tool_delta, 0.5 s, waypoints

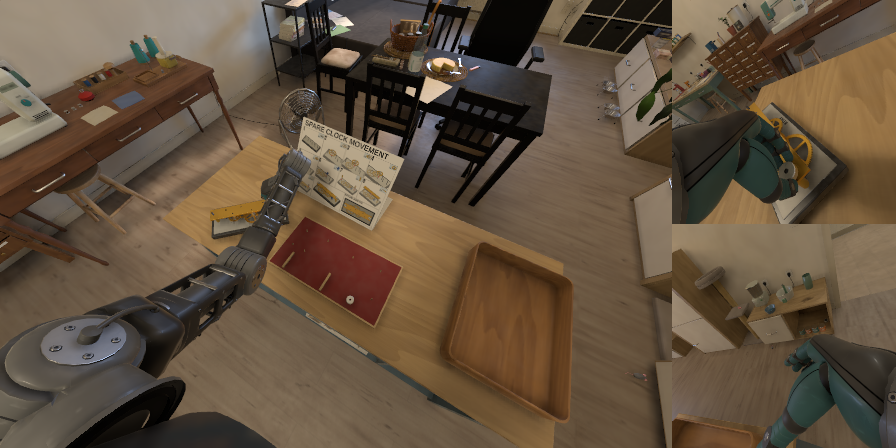R 503 494 -317, 26 57 78, 83 29 -49, 96, tips 15 -12 123, 21 106 124, 4 106 125, -13 107 122. L -228 694 537, 0 100 1, 100 0 1, 21, tips 15 -28 125, 24 -65 125, 6 -65 126, -10 -40 66. Base. Head 36 59. Camera 786, 0 85 52, 100 0 0

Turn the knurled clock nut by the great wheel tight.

R500500500 L500500501499500595482t501486496i499506498m500508497r500500497 E496500
